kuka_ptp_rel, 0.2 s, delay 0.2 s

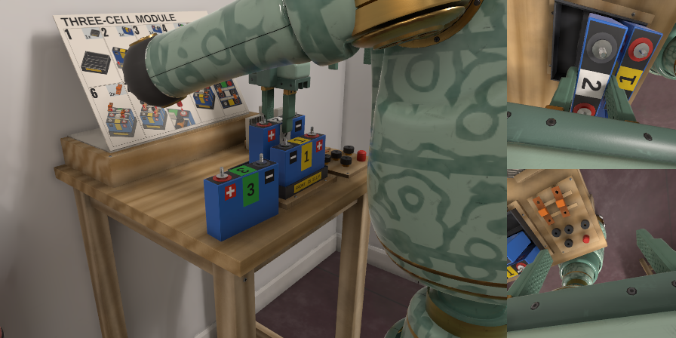R joints 129 59 -112 129 -106 102 -136, 370 -245 218, 1 0 -100, -17 -98 0, 110. L joints 77 13 -74 110 125 -136 -127, 381 7 126, 2 1 -100, -100 0 -2, 36. Torso joints 337. Base. Camera -107 615 336, 63 -69 -36, -74 -67 -2

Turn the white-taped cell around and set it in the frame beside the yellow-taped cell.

L: PTP_REL {A1 -0.65, A2 -0.08, A3 0.00, A4 -0.28, A5 -0.78, A6 0.04, A7 -0.42}
L: GRIP(0.0)
